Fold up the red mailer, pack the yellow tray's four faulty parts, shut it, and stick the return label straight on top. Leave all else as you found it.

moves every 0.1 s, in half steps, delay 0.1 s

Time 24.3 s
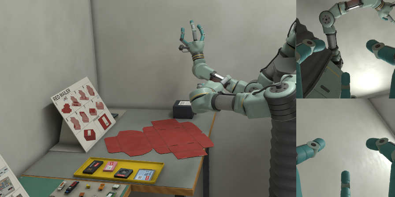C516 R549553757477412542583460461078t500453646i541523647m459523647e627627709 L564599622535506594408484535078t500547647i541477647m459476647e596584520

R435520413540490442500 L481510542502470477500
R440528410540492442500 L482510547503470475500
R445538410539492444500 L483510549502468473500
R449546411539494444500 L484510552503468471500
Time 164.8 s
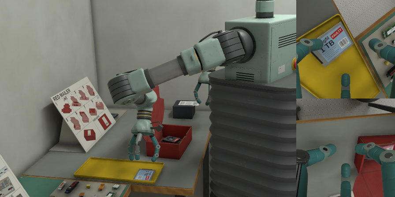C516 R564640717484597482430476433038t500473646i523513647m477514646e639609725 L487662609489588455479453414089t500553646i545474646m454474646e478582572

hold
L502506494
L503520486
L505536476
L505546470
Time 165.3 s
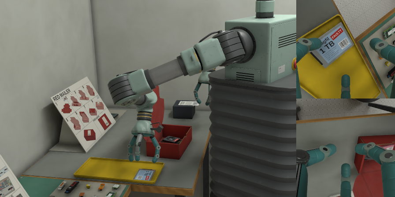C516 R564641717484597482430476433038t500473646i523513647m477514646e639609725 L487664607489588455479453414090t500553646i546474646m454473646e479584571

L505544472
L504536480
L502524490
L503518497
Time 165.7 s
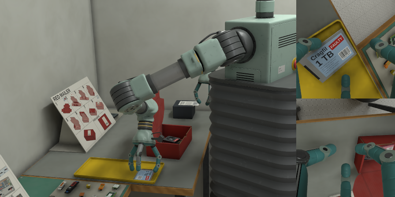C516 R564640717484597482430476433038t500473646i523513647m477514646e639609725 L488672603489588454479453414090t500553646i546474646m454473646e481589568

L502512501
hold
hold
hold
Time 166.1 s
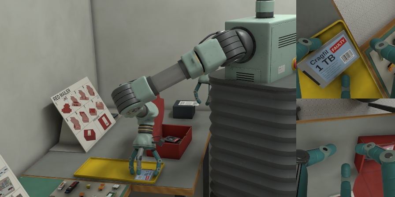C516 R564640717484597482430476433038t500473646i523513647m477514646e639609725 L488675603489588455479453414090t500553646i546474646m454473646e481590569

L501498498
L496498499
L493498502
L490496503
L493496502
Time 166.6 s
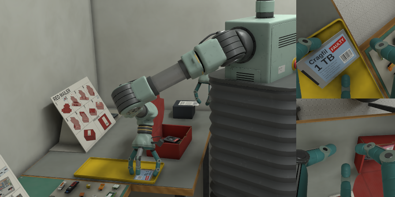C516 R564640717484597482430476433038t500473646i523513647m477514646e639609725 L486675603489588455479453414090t500553646i546474646m454474646e481590569

L496498500
L501498498
L505498498
L508498497
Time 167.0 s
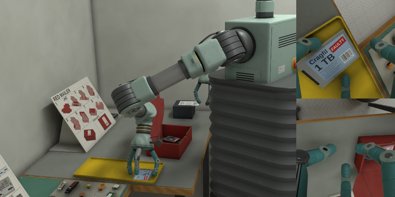C516 R564640717484597482430476433038t500473646i523513647m477514646e639609725 L486675603489588455479453414090t500553646i546474646m454474646e481590569

hold
hold
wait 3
Lt500491500i492504500m508504500
Lt500488500i489506500m511506500
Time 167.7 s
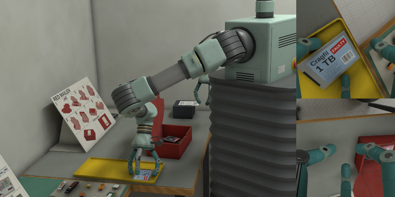C516 R564640717484597482430476433038t500473646i523513647m477514646e639609725 L486675603489588455479453414087t500551646i545474646m455474646e481590569

Lt500488500i489506500m511506500
Lt500500499i499501500m501501500
Lt500494499i491505499m509505499
Lt500492499i489505498m511505498
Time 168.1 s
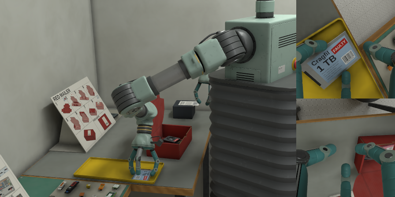C516 R564640717484597482430476433038t500473646i523513647m477514646e639609725 L486675603489588455479453414070t500542646i538479646m462479646e481590569

Lt500491499i488506498m512506498
Lt500494499i487505497m513505497
Lt500496499i486505497m514505497
Lt500505501i496498500m504498500
Lt500506502i495497500m505498500
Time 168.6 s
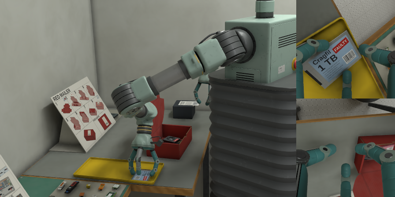C516 R564641717484597482430476433038t500473646i523513647m477514646e639609725 L486675603489588455479453414060t500532645i537483646m463482646e481590569

Lm506497501
Li494497500m507498500
Lt500501500i493498500
Lm508499499
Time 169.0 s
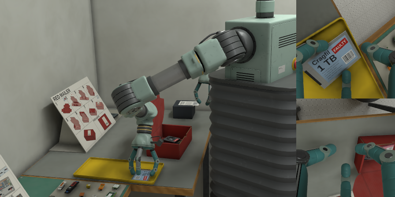C516 R564640717484597482430476433038t500473646i523513647m477514646e639609725 L486675603489588455479453414066t500539646i537480647m463480647e481589569

Li492499500
L503494499i491499499m509499499
L503484499i490499499m510499499
L501468498
L501452498i489501498m511501498
L503432503500504500500m512502498
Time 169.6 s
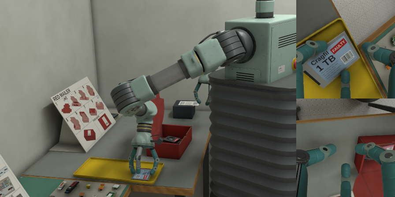C516 R564641717484597482430476433038t500473646i523513647m477514646e639609725 L486671603489588455479453414067t500539646i537478648m463478648e480587568

L507412509500508500500i488502497m512502497
L514410525500518500500i488503497m513503497
L521430540498530499500i487503497
L527458551498540499500i486504497m514504497
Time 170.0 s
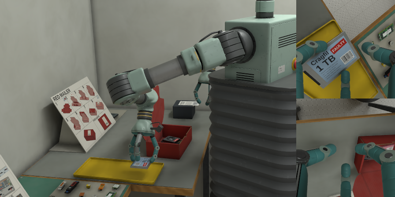C516 R564640717484597482430476433038t500473646i523513647m477514646e639609725 L488657606485589456472454416067t500539646i537478647m463478647e477578571

L530478557500542500500m515504496
L530488557500544500500i485504497e505514558
L530492557500544500500i484504496m516504496
L530494555500544500500i483504496m516504496
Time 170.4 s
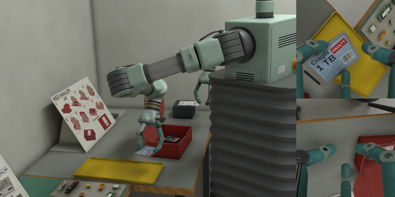C516 R564641717484597482430476433038t500473646i523513647m477514646e639609725 L492653617474588461451453427066t500539646i537479647m463480647e477579581

L530494557500544500500i482504496m517504496
L529496558500544500500
L530496561500544500500i481505495m518504495
L531496564500544500500
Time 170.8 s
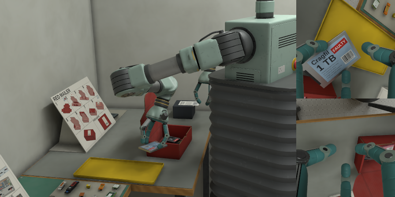C516 R564640717484597482430476433038t500473646i523513647m477514646e639609725 L497653628464588470432453444066t500539646i537479647m463480647e479581592

L530496565502544501500i480505495m519504495e522524549
L531496570502544501500i479504495m520504495e524526548
L532498577502544501500e528528549
L533498586500544500500i478504494m521504495e532530555
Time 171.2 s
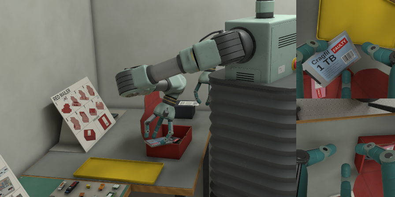C516 R564640717484597482430476433038t500473646i523513647m477514646e639609725 L502652641457588481419453465066t500539646i537480647m463481647e484585602

L534500595500544500500i477505494
L534508599500542500500m522504494
L535520597502540501500i476505493
L527540575502532501500i475505493m523504494
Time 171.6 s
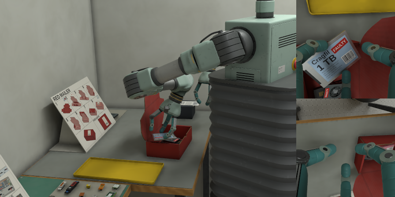C516 R564641717484597482430476433038t500473646i523513647m477514646e639609725 L508654659453588493412453489066t500539646i537480647m463481647e491591613

L516566541m524504494
L506576511i474505493
L501568498i473505492m525504493
L498550495
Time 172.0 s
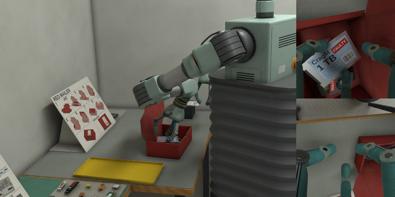C516 R564641717484597482430476433038t500473646i523513647m477514646e639609725 L511666668453588499412453498066t500539646i537480647m463480647e498602613

L500534496i472505492m526504493e515526489
L501522496e510518491
Li471505491m527504492e506510496
Li470505491m528504492
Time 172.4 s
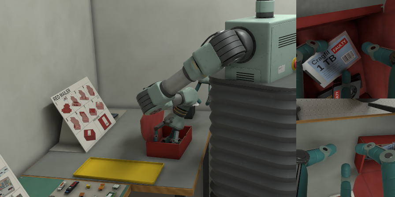C516 R564640717484597482430476433038t500473646i523513647m477514646e639609725 L511672668453588499412453498066t500539646i537480647m463480647e500606611

hold
Li469505490m529504491
hold
Lt500508500i484502496m514501497
Lt500511500i508495500m492495500
Lt500510500
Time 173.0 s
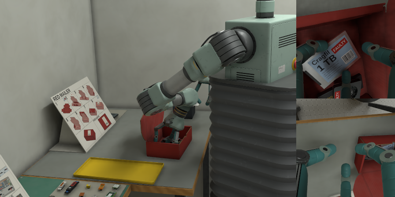C516 R564641717484597482430476433038t500473646i523513647m477514646e639609725 L511672668453588499412453498068t500543647i537480647m463480647e500606611

Lm491495500
Li507496500m493496500
Li502499500m499499500
Li499499500
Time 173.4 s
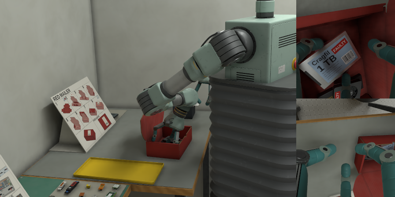C516 R564641717484597482430476433038t500473646i523513647m477514646e639609725 L511672668453588499412453498087t500550646i546475647m454475647e500606611

Li498500500m502500500
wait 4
L500496496
hold
hold
hold
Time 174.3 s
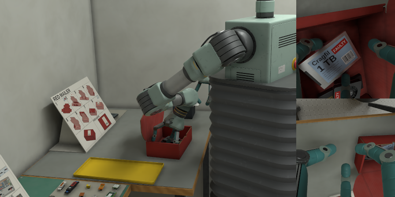C516 R564641717484597482430476433038t500473646i523513647m477514646e639609725 L511672667453588499412453498085t500550646i544475647m456475647e500606611

L501474496
L501446496
L498414493501498498500
L498402484501494496500
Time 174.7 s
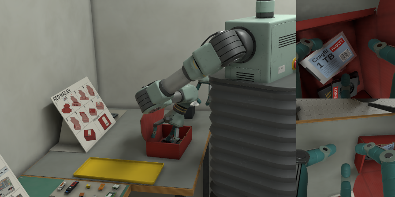C516 R564641717484597482430476433038t500473646i523513647m477514646e639609725 L511664667453588499412453498085t500550646i544475647m456475647e497601612

L493418463504482491500
L490448438506472485500
L485474423510464480500
L484486419510462480500
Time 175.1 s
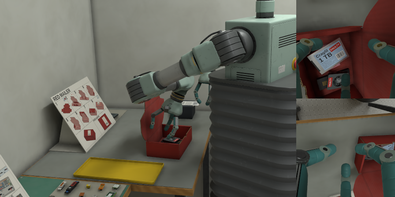C516 R564641717484597482430476433038t500473646i523513647m477514646e639609725 L509653658461592496410461483085t500550646i544475647m456475647e488592606

L482490418510460480500
L484490419508462479500
L484490419508462479500e476496401
L486490420510462480500e483496395
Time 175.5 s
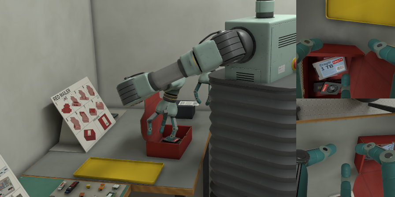C516 R564641717484597482430476433038t500473646i523513647m477514646e639609725 L506652643474596494413474458085t500550646i544475647m456475647e482590589

L486490420510462480500e488494392
L484488419510462480500e492488388
L484490419508462479500
L484490419508462479500
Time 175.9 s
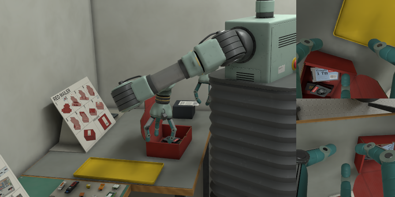C516 R564641717484597482430476433038t500473646i523513647m477514646e639609725 L504650628488599496423488437085t500550646i544475647m456475647e481588568

L485490421509464482500
L487492428508466484500
L493494452506478490500
L497496480502490494500
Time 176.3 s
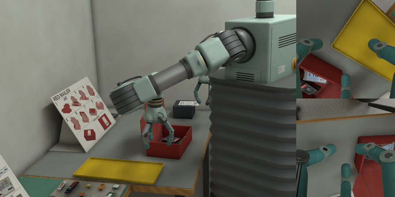C516 R564640717484597482430476433038t500473646i523513647m477514646e639609725 L501649615499600500438499422085t500550646i544475647m456475647e482583549

hold
L502498501
hold
hold
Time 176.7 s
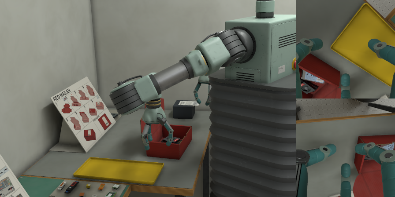C516 R564641717484597482430476433038t500473646i523513647m477514646e639609725 L501649615500600499439500421085t500550646i544475647m456475647e483583548

hold
hold
L503498499
hold
hold
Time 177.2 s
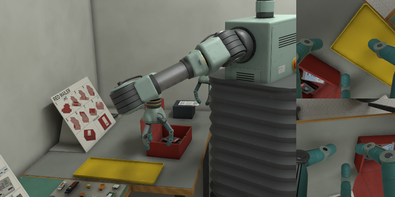C516 R564640717484597482430476433038t500473646i523513647m477514646e639609725 L502649615500600499438500421085t500550646i544475647m456475647e483583548

B500498504
B502490516
B503480532
B505471548
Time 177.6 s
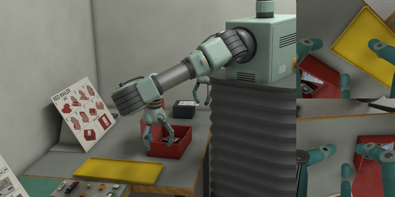C516 R561640717485597482433477430038t500473646i523513647m477514646e636609730 L503650612500600500442500418085t500550646i544475647m456475647e488583546

B507464559
B508459566
B508458568
B508461565
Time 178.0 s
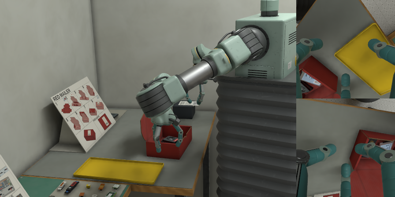C516 R550641723489597479447476418038t500473646i523513647m477514646e621609747 L513649609500600499459499409085t500550646i544475647m456475647e510583539

B507466557
B505473544
B503483529
B501493512
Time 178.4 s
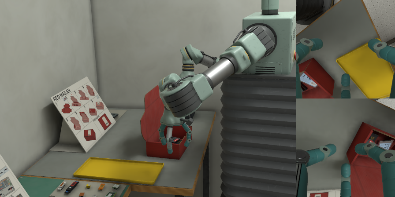C516 R541641724492597477459476412038t500473646i523513647m477514646e607609758 L520649606500600499472499404085t500550646i544475647m456475647e527583536

hold
hold
hold
hold
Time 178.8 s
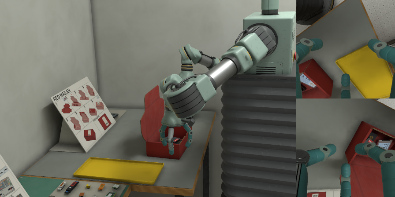C516 R540640723492597478460476412038t500473646i523513647m477514646e607609758 L520649605500600500472500404085t500550646i544475647m456475647e527583536

hold
R481484505492500503500t500496500i504502500m496502500 L485482522508500497500t500496500i497502500m504502500
R455466504482498508500t500487500i511506500m489506500 L466468538517500494500t500495500i496502500
R428446504472496511500t500483500i514508500m485508500 L445452558527500491500t500495500i496502500m504502500
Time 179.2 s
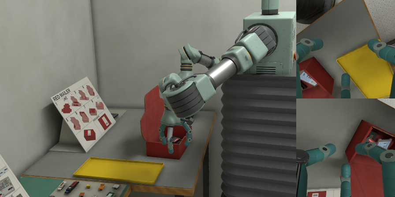C516 R537638724490596473460471413046t500468647i527515647m474516646e605609758 L517647609502600504472504404080t500547647i542476647m458476647e526582537

R412438505467496513500e437488480 L434444571534500490500t500499500i499501500m501501500
R403430505463496513500e427484474 L427438579537500488500t500491499i488507498m512507498
R405432506462496515500e424482468 L427438579537500488500t500499500i498501500m502501500
R418438507466498515500e431478473 L426436581537500488500t500491499i489506498m511506498
